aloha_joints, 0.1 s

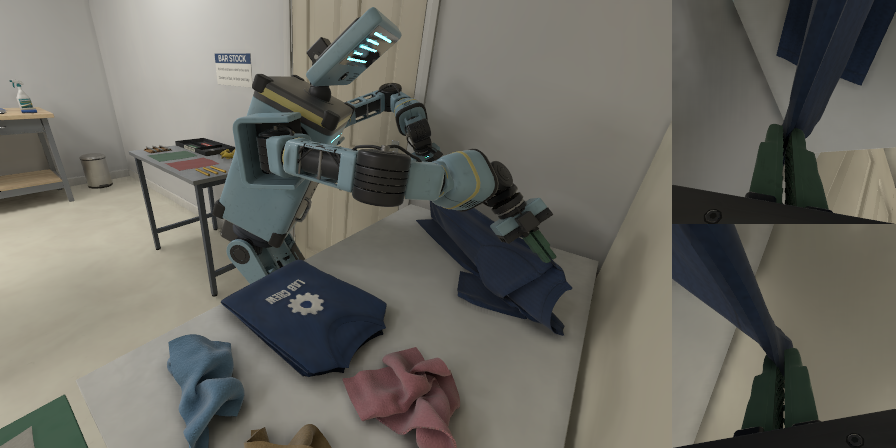R joints 118 41 -101 85 -133 68 -42, 706 -321 1007, 68 -29 -68, 74 26 62, 4. L joints 140 42 -119 120 -104 87 9, 491 264 1003, 35 36 -87, -84 -30 -46, 4. Torso joints 436. Base. Camera 342 -1012 1353, -15 89 -43, 98 19 4
[2.437, 0.740, -2.077, 2.103, -1.824, 1.515, 0.161, 0.04, 2.061, 0.720, -1.768, 1.491, -2.314, 1.179, -0.737, 0.03, 0.436, 0.000, 0.000, 0.000]

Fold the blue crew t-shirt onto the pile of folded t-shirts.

[2.396, 0.739, -2.090, 2.161, -1.863, 1.508, 0.237, 0.06, 2.035, 0.747, -1.783, 1.537, -2.329, 1.191, -0.720, 0.00, 0.436, 0.000, 0.000, 0.000]
